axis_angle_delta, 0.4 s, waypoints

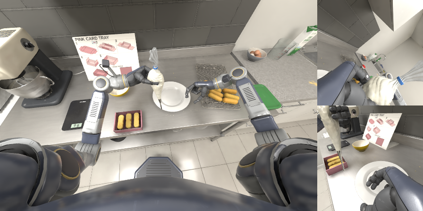R 462 -188 137, -46 45 -77, 71 71 0, 40, tips 15 19 125, 23 74 125, 6 74 125, -10 41 66, -21 39 60. L 452 2 306, -37 -93 0, -93 37 0, 15, tips 14 -19 125, 24 -49 125, 7 -49 126, -10 -41 60, -21 -41 54. Base. Head 0 58. Camera 103 0 640, 53 0 -85, 0 -100 0

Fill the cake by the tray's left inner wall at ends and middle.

right position: 0.0 0.0 0.0; gripper: 4.0; thumb: 0.0 0.0 0.0; index: 0.0 0.0 0.0; middle: 0.0 0.0 0.0; ring: 0.0 0.0 0.0; little: 0.1 0.0 -0.1
left position: 0.0 0.0 0.0; gripper: 0.1; thumb: 0.2 -1.2 -0.1; index: -0.1 0.4 -0.2; middle: -0.1 0.5 -0.2; ring: 0.0 0.1 0.0; little: 0.0 0.0 0.0
base: -0.5 0.9 0.6
